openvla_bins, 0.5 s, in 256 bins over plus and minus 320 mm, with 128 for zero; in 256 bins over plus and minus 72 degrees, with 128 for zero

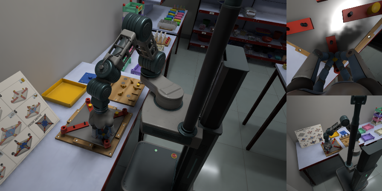R -186 178 873, -8 77 63, 88 36 -32, 11, tips 0 -13 156, 15 0 156, 0 17 157, -15 0 156. Base. Camera 754, 9 -77 -63

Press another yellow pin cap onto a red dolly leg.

130 119 124 128 131 130 49 128 120 131 137 128 132 128 137 132 118 128 132 128 128 128
